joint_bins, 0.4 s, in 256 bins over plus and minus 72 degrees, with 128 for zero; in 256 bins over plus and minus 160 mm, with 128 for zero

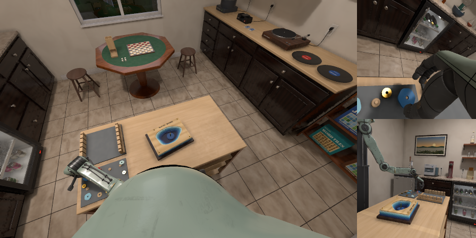R joints -56 22 69 8 -55 -14, 406 553 69, 0 -1 -100, 39 92 -1, 63, tips 19 15 149, 31 96 150, 8 97 150, -13 48 80. Torso joints 783. Base. Camera 103 -11 954, 59 -9 -80, -15 -99 0

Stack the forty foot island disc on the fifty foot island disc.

128 128 126 128 130 127 139 128 128 128 128 128 128 128 128 128 128 128 128 128 128 128 128
